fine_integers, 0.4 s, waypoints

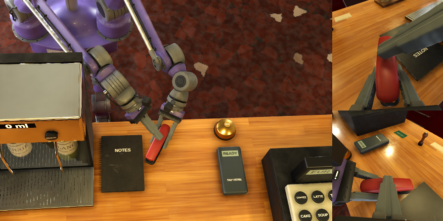R 562 316 121, 49 59 -64, 77 -64 0, 0. L 557 323 55, 64 -37 -67, -50 -87 0, 37. Camera 1178 175 1465, -47 11 -88, 8 99 9
56183,31595,12113,-23193,-10843,-10818,0,55703,32301,5515,26038,-6910,11499,3730

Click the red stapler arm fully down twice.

55719,31901,9537,-23195,-10845,-10815,23,55701,32321,5560,26022,-6907,11529,2734
